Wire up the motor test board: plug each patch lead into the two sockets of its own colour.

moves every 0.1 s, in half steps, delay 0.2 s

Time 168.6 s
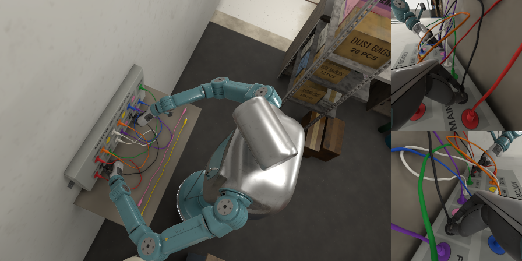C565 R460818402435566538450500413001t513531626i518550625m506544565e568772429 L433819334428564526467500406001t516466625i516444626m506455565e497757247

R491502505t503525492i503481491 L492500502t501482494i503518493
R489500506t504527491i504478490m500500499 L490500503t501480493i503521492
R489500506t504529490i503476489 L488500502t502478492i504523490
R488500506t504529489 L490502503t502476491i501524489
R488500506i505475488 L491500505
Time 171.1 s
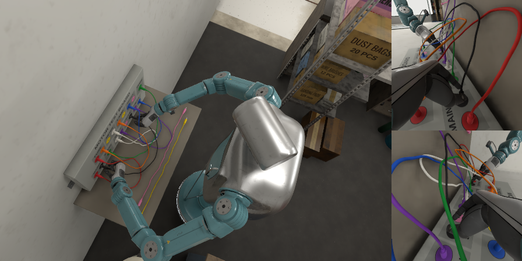C565 R464819401427562530462501407006t516531624i515561625m506544574e571769435 L436819333427562529463501407005t515468624i515438625m507457575e499759244

Rt499503500i500499501 Lt500498500i500502500
R501502502t499505500i500497501 Lt500496500i501505500
R502502504500498500500t500505500i501496500 L503502501t500496500
Rt500503500i501493500 Lt500496500i501505500
R499500503t500499500i501494500 L500500500t500501500i500505500
Ri501494500 L498500501i500505500
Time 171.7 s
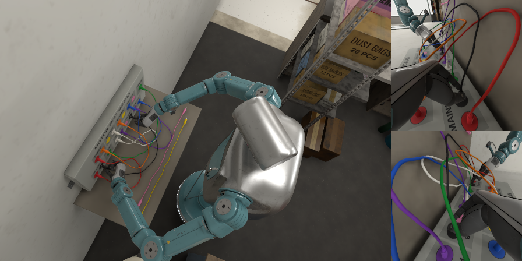C565 R465820402427562529463501407000t515536625i516557626m506544574e571768436 L437820333427562529463501407000t515465625i516443626m507456575e499759244

Rt500503499i500496498 Lt500496499i500502499m500500499
R498500501t501508498i501493497m500500498 L496500502t501490497i501505497m500500498
Ri501495498m500500497 Lt501486496i502508496m500500497
R495498503t501510498i501494498m500500497 L494498501t501486496i502511496m500500497
R489494506t501511498i501493498m500500497 L488496502m500500497
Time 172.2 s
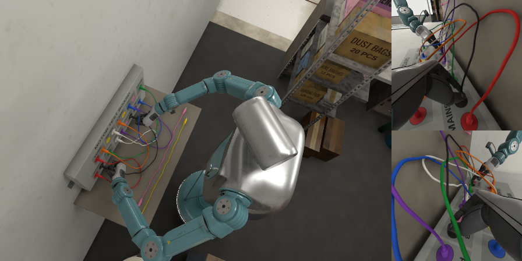C565 R465820402427562529463501407000t515534625i517551626m506544572e571768436 L436820333427562529463501407000t516463624i516445625m507456573e499759245

R482492509t500512497i501492497m500500497 L481494503m500500497
R475492513t500514497i501490497m500500497 L476492506t500490497i501510496m500500497
R470494516t500515496i502489496m500500497 L468490508t499495498i501506498m500500497
R467492519t500516495i502487495m500500497 L466492509
R474496518t500517494i503485494m500500497 L468492508
